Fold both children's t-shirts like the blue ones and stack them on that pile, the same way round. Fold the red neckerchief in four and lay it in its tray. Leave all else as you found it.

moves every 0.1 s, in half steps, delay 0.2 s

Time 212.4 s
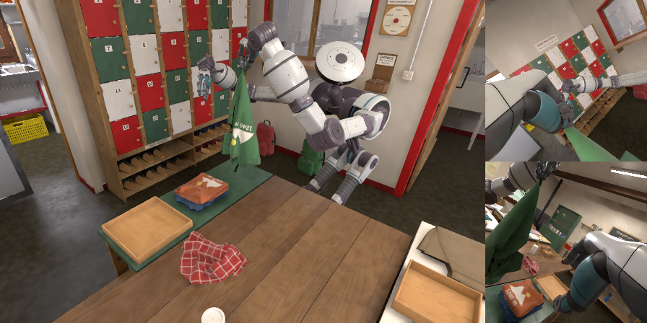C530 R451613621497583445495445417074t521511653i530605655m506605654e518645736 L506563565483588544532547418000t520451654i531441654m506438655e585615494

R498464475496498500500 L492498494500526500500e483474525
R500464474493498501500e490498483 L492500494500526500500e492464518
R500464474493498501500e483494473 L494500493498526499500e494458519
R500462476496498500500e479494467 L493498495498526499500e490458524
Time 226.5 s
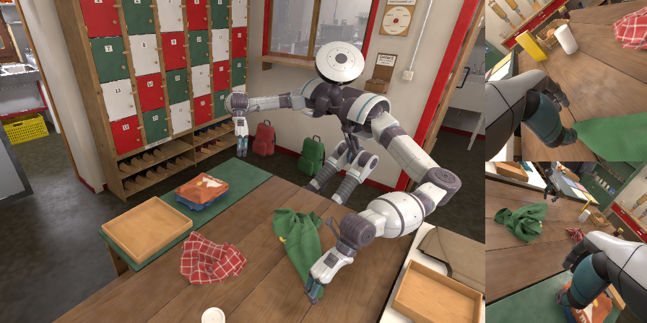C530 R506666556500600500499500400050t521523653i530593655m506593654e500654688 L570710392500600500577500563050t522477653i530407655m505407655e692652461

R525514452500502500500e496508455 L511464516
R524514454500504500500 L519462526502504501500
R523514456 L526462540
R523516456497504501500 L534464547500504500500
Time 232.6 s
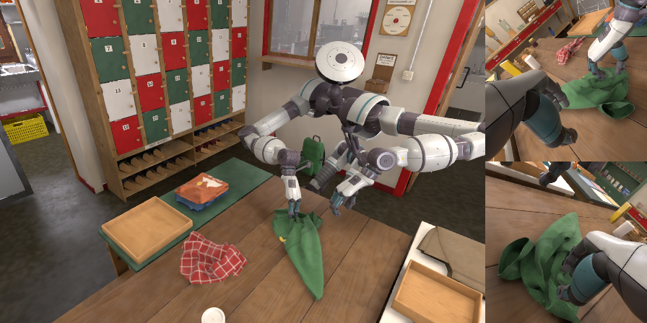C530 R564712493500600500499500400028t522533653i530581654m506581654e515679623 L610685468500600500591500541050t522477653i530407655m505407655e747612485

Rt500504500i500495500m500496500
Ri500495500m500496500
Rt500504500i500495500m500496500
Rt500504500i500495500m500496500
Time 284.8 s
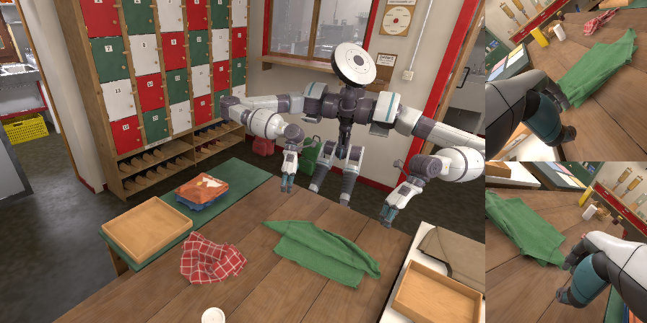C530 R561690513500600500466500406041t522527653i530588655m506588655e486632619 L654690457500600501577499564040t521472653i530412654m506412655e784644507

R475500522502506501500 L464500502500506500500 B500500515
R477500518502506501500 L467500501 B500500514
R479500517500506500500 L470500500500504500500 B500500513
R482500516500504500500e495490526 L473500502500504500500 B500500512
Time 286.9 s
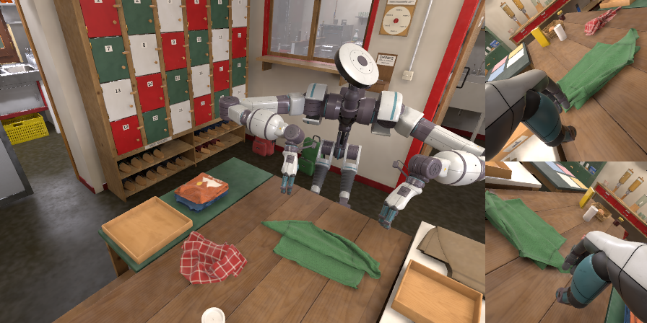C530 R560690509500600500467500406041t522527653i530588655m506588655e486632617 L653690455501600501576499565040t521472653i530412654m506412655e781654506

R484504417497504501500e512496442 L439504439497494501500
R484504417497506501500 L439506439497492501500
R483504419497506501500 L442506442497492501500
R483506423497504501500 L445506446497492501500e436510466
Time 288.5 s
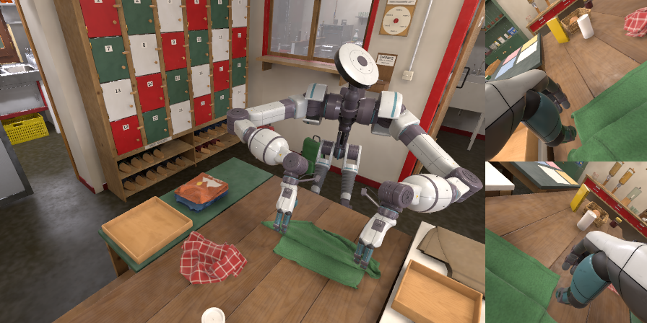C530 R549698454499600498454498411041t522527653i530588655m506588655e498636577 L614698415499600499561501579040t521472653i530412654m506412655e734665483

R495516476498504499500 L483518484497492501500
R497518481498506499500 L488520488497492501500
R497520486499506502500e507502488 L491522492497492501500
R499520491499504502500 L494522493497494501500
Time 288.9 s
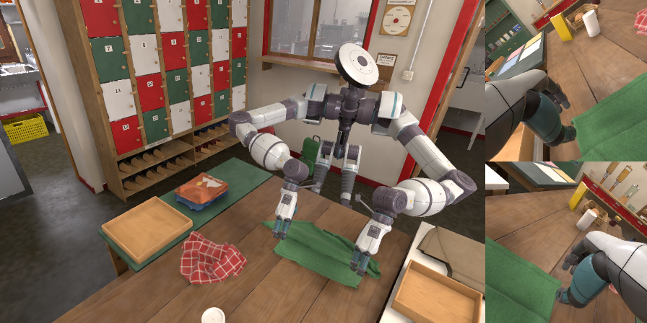C530 R548701449499600498451497413041t522527653i530588655m506588655e501638573 L610702411498600498556502583040t521472653i530412654m506412655e728667483

R500520496 L497522497500494500500
R500530500500502500500 L498528499500496500500e499506502
R499536502 L497534501
R500538500 L500538500
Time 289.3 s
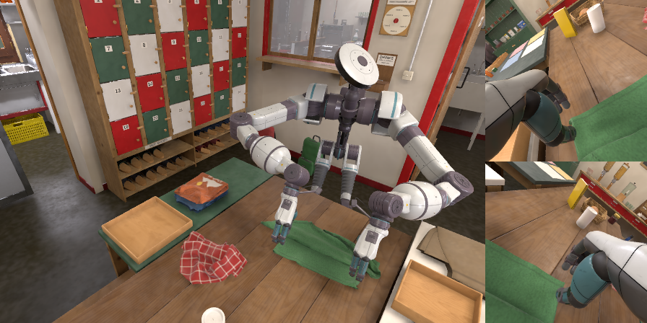C530 R548705447498600497448497414041t522527653i530588655m506588655e502639571 L609706410498600497553503585040t521472653i530412654m506412655e726670483

R500536500 L500536500
R500526500 L502528501
R500516500 L502516501
R500506500 L500506500
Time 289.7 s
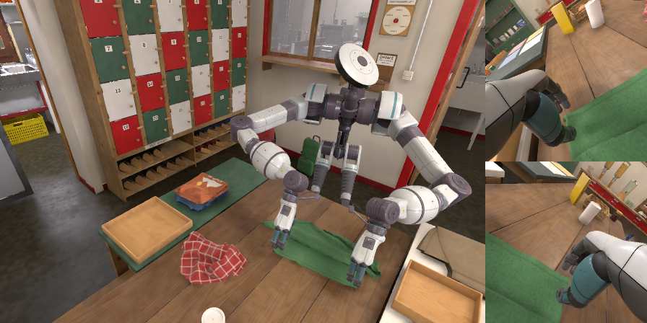C530 R548713447498600498448497415041t522527653i530588655m506588655e503643570 L608714410498600497552503585040t521472653i530412654m506412655e726672484

hold
hold
hold
R499506502 L500506500
R501516503 L499516502
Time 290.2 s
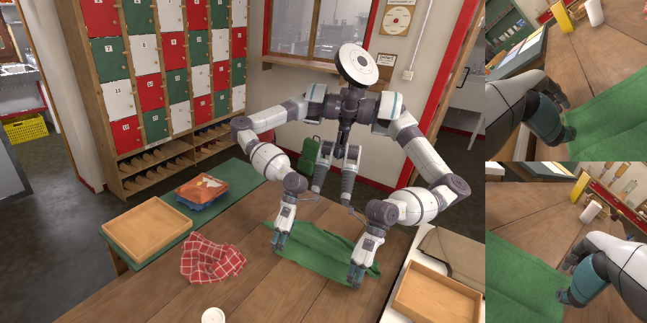C530 R548715447498600497448497415041t522527653i530588655m506588655e503645571 L608715410498600497552503585040t521472653i530412654m506412655e726673484

R503524503 L497524503
R505526504 L497528503
R503522503 L497522503
R502514501 L499514502
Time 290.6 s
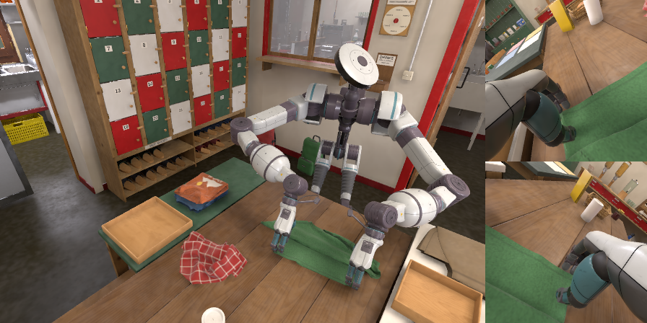C530 R548718448498600497448497415041t522527653i530588655m506588655e503646571 L608719410498600497552503585040t521472653i530412654m506412655e726675485

R500508500 L500506500
R500506500 L500508500
R500508500 L500508500
R500508500 L500508500
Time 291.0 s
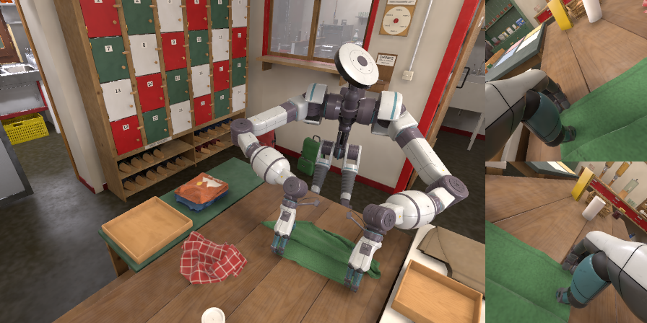C530 R549721448498600497448497415041t522527653i530588655m506588655e504648571 L608722410498600497552503585040t522472653i530412654m506412655e726676485

R501508498
R501508498
R500508500
L499510497
Ri500500499
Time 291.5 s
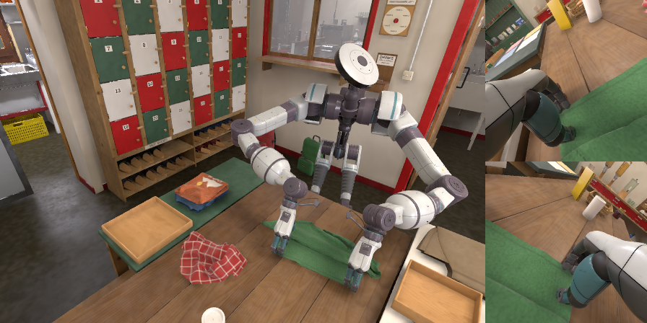C530 R549722448498600497448497415040t521528653i530588655m506588654e504649571 L608722411498600497552503585040t521472653i530412654m506412655e726676486

hold
Rt500500501 L500508500
Lt500500501
hold
R498510499
Ri500500501
Rt500504500i500498501m500496500 Lt500496500i500502501m500504500
R498508499t500506500i500496501m500495500 Lt500494500i500504501m500505500
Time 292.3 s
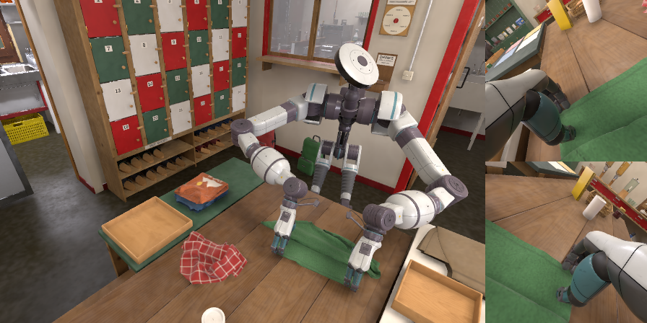C530 R549721448499600498448497415039t521529654i530588654m506588654e504649571 L608722411498600498552503585039t521472654i530412654m506412655e726676485

Ri500494500m500495500 Lt500494500m500505500
R499508497t500506500i500493500m500495500 Lt501493500i500507500m500505500
Rt500506499i500493499m500495500 Lt501494500i500507500m500505500
Rt500506500i500494500m500495500 Lt501493499i500507499m500505499
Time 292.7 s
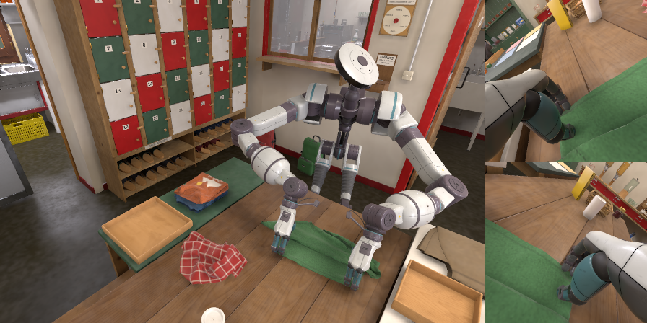C530 R549721448499600498448497415031t521532654i530584655m506583654e504649571 L608721411498600498552503585032t521468654i530416655m506417655e726676485

Rt501506500i500494500m500495500 Lt500493499i500507499m500506499
R498508499t501505500i500495500m500495500 Lt500493499i500507499m500505500
Rt501506500i500494500m500495500 Li500505500m500504500
Rt500507500i500494500m500495500 Lt500496500i500504500m500504500
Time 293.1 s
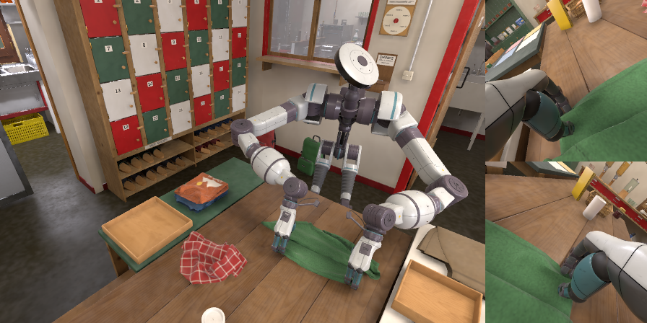C530 R549721448498600497448497415019t521538654i530576655m506577655e504649571 L608722411498600498552503585018t521462653i530424654m506423654e726676486

Ri500494500m500495500 Lt500496500i500504500m500505500
Rt500507499i500493499m500495500 Lt500495500i500505500
Rt501507499i500493499m500495500 L499510497t500495500i500505500m500504500
Rt501507499i500494500m500495500 Lt500494500i500505500m500505500
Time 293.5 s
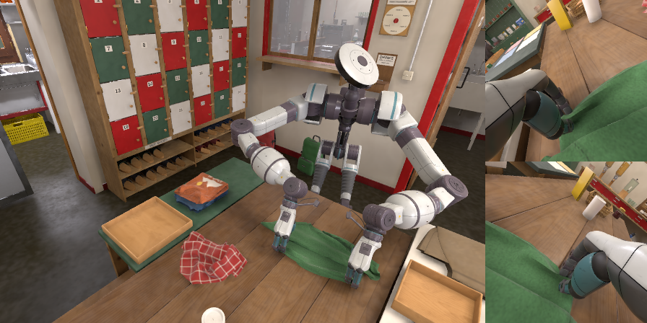C530 R549721448498600497448497415007t521543654i530570655m506571655e504649571 L608722411498600497552503585009t521458653i530430655m506429654e726676486

Rt501506500i500494500m500494500 Lt500499500i500506500m500505500
Rt500501500i500494499m500494500 L501510498i500506499m500505500
R499510497t500504499m500497500 Li500506498m500506499
Rt501512496i499491497m500497498 Lm500506499
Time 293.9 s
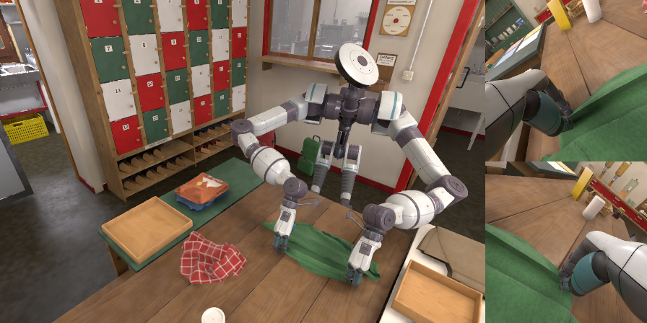C530 R549721448498600497448497415000t521546654i530565656m506565655e504649571 L608722411498600497552503585002t521456654i530434656m506433655e726676486

R500510500t502519494i499487495m501496497 Lt501493498i500504499m500501499
Rt503524492i499484494m501494497 Lt501486496i499508497m500502498
R500508500 Lt502480494i499513496m500504497
Rt502523492 Lt502479493i499513495
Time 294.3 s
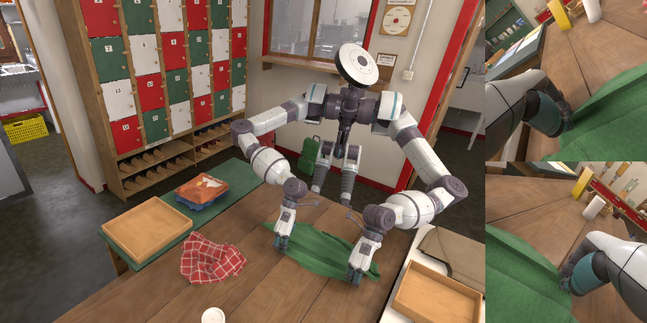C530 R549722448498600497448497415000t521546654i530564655m506563654e504649571 L608722411498600497552503585000t521456654i530437655m506436655e726676486

hold
hold
Lm501504498
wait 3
R500510500
hold
hold
R501508498
L501510498
hold
R500510500
hold
hold
R500508500
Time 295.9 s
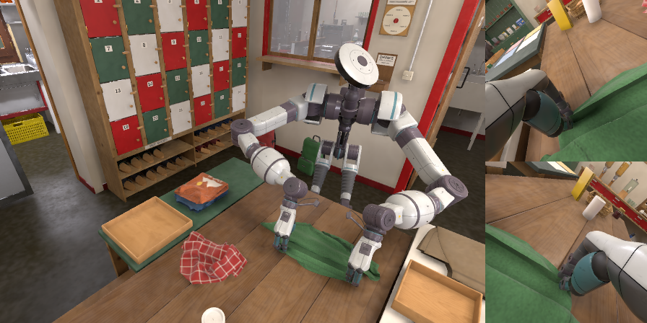C530 R549721448498600497448497415000t521546654i532563655m506562654e504649571 L608722411498600497552503585000t521455654i530437655m506438653e726677486

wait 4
R500500500 L501500498
R500488500 L502488501
R500464504 L503466503
R502440510499502502500 L508440508498502499500
R504422515e491464507 L510420513
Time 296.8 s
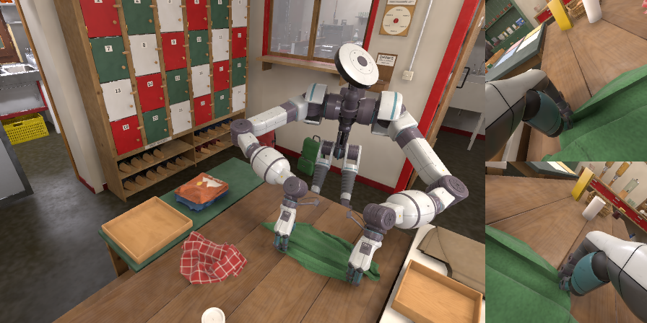C530 R549720448498600497448497415000t521546654i532563655m506562654e504649571 L608720411498600497552503585000t521455653i530437655m506438653e726676486

R505416518500502500500e491458507 L513414516
R509414519e489458510 L513416521
R512418523497500501500e487462514 L517418522499500502500
R514418528e487460516 L519418528
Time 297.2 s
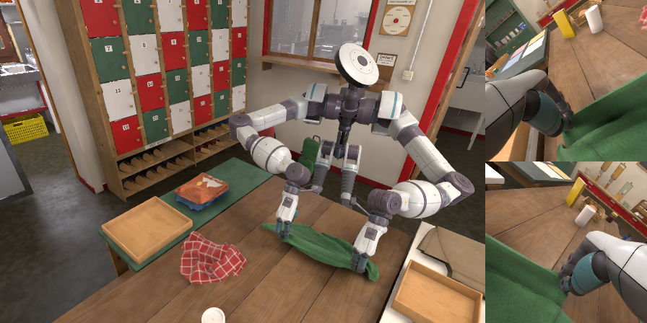C530 R550703451498600496447496415000t521546654i532563655m506562654e501642573 L610704414498600496553504585000t521455653i530437655m506438653e729671484

R519418532 L521416533497500501500e527464494
R524418536499498502500 L524416536
R523420538 L525420539497500501500
R523422538499500502500 L525422539
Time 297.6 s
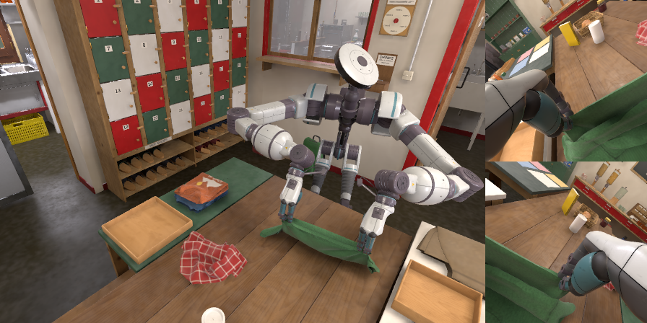C530 R553686458497600494447494415000t521546654i532563655m506562654e499634576 L614686420497600494553507585000t521455653i530437655m506438653e734664483

R525422539499500502500e496460509 L525422539499500502500
R525422539499500502500e495456511 L525422539
R525422539499500502500e495460511 L526422540500500500500
R524422541499500502500e495464511 L526422542498500499500
